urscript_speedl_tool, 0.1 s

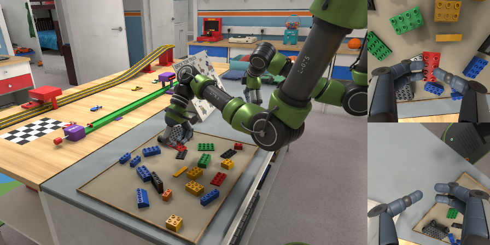R 267 411 1041, 0 100 0, 14 0 -99, 21, tips 0 -19 129, 12 18 130, -12 18 130. L -34 460 824, -1 100 0, -69 -1 -72, 15, tips 0 17 129, 12 -15 131, -12 -15 131. Base. Camera 533, -1 41 91, 100 3 0

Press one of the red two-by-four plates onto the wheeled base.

speedl(in_tool([0.001, -0.004, 0.002, 0.00, 0.00, 0.00]), a=5) # right
rq_move(214) # right
set_thumb([0.000, 0.000, 0.000]) # right
set_index([0.000, 0.000, 0.000]) # right
set_middle([0.000, 0.000, 0.000]) # right
speedl(in_tool([-0.162, -0.162, -0.008, 0.00, -0.03, -0.25]), a=5) # left
rq_move(255) # left
set_thumb([0.000, 0.000, 0.000]) # left
set_index([0.000, 0.000, 0.000]) # left
set_middle([0.000, 0.000, 0.000]) # left
set_base([0.000, 0.000, 0.00])
